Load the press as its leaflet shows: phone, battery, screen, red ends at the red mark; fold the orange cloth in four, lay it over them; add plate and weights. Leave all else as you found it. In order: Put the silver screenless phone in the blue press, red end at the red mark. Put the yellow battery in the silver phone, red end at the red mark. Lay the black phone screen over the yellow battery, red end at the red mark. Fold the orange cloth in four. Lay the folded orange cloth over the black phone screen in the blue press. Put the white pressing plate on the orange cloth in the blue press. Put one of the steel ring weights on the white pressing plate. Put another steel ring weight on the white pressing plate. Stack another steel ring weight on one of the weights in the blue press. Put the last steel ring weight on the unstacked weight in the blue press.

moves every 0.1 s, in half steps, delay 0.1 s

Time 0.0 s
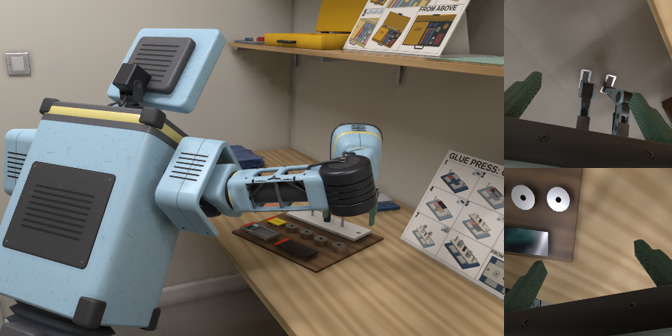C517 R561621540500600501590501456110e545571464 L413618623500600501590500457110e347596643

hold
B500501498
B502503493
B503505485
B505508477
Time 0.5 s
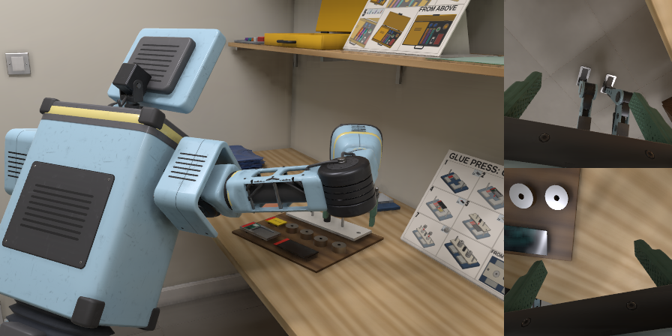C517 R561621538500600501589501455110e544571463 L414618623500600501589500455110e348596644

B507511470
B509514463
B510516456
B511518449
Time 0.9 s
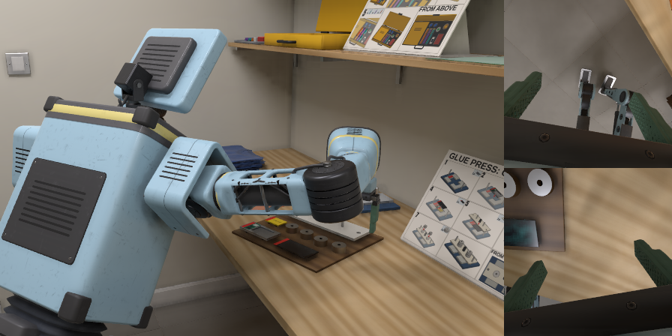C517 R559621529500600501585501447110e536571456 L422618627500600501585501447110e356596653

B513519443
B515521438
B516523433
B517525429
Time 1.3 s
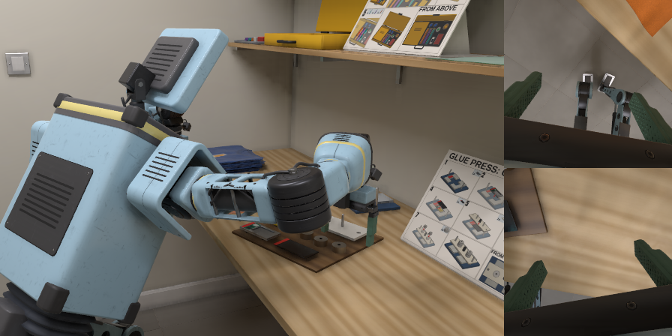C517 R555621511500600501574501433110e520571445 L436618632500600501574501433110e375596669

B518527425
B518527421
B519528419
B520529417
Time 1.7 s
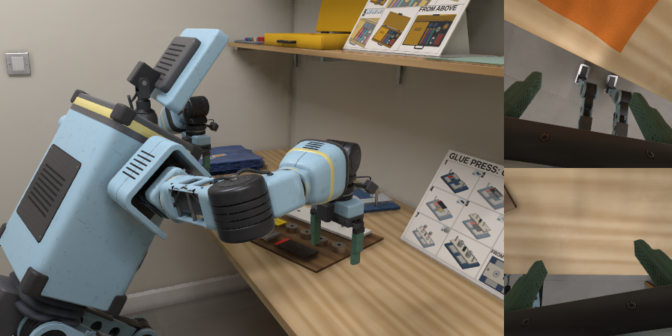C517 R545620493500600501559501419110e495571434 L453618635500600501559500420110e404596684

B520529416
B520529415
B520529416
B520529416
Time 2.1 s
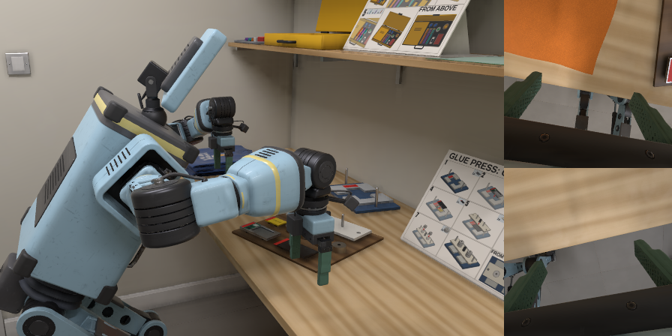C517 R526621471501600501534501406110e465571428 L478618633500600501535500406110e439596694

B520528418
B519528420
B518527424
B518525427
